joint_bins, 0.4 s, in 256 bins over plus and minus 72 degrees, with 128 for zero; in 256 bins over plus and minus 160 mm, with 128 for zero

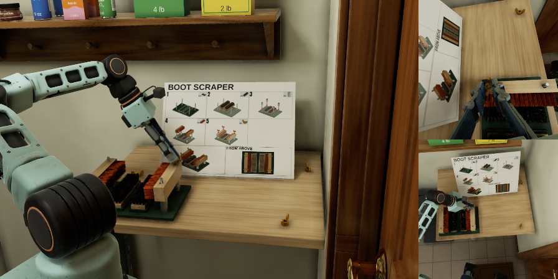R joints -81 72 -90 89 -132 -71 54, 541 199 945, 27 -43 -86, -85 -53 0, 17. Torso joints 293. Base. Camera -364 -527 1414, 78 52 -35, 54 -84 -5

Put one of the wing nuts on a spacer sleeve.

128 128 128 128 128 128 128 58 128 128 128 128
